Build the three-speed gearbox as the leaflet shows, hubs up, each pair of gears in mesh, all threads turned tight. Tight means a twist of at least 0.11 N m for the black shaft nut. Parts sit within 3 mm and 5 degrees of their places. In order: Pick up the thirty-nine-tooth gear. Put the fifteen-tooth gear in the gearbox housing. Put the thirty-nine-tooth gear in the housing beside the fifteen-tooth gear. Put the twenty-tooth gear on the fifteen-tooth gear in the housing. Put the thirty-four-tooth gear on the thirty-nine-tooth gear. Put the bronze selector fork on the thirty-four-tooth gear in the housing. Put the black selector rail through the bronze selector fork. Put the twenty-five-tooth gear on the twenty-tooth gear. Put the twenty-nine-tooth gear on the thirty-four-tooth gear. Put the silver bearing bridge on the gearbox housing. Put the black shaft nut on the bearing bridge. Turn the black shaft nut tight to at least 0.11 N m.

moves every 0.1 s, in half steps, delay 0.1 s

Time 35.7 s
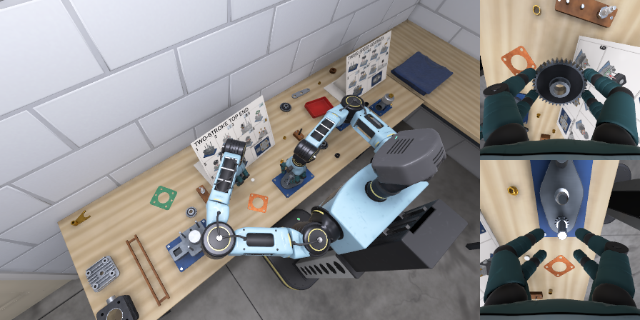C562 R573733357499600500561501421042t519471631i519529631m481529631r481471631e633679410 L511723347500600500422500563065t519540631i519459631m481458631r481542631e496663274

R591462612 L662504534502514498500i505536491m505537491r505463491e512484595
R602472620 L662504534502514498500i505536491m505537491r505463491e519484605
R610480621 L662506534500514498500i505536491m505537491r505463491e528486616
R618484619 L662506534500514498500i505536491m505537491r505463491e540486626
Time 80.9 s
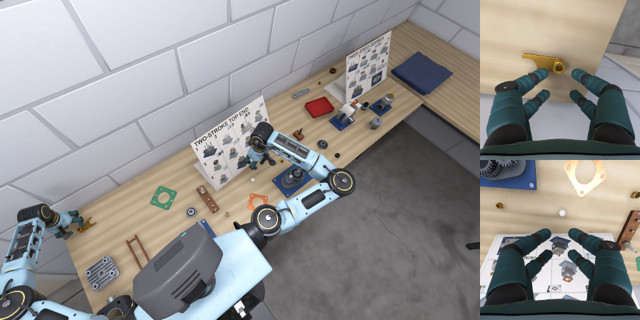C562 R529721362500600500426500433023t519480631i519519631m481520631r481480631e592672317 L334753296499600501441500419032t518524631i519476631m481476631r481523631e370677230

L501490480500376498500e497488490
L499492478500374498500
L499494478500372498500
L499494480500376498500
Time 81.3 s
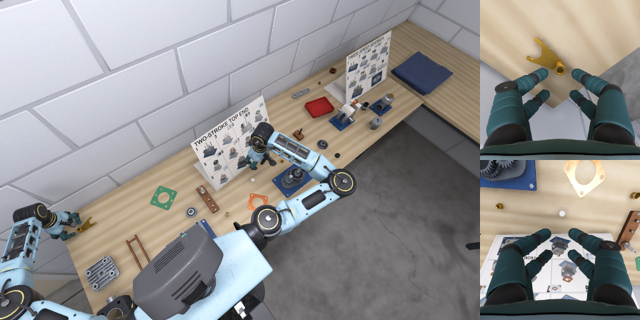C562 R529721361500600500426500433023t519480631i519519631m481520631r481480631e592672317 L334752293500600500504500400032t518524631i519476631m481476631r481523631e370675227

L499496480500386500500
L499498482500400500500
L501500488500420500500e498494494
L501502492500440500500
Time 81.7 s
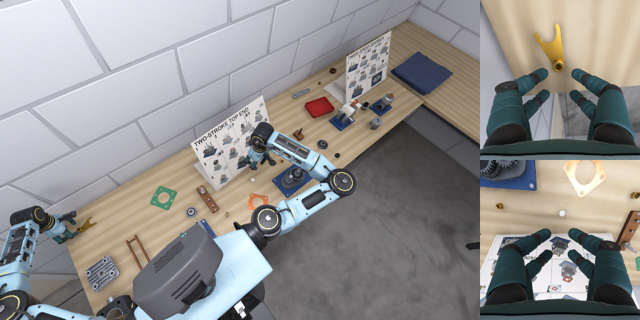C562 R529721361500600500426500433023t519480631i519519631m481520631r481480631e592672317 L334751290500600500561500421032t518524631i519476631m481476631r481523631e369675225

L502502496500462500500
hold
L500500498
hold
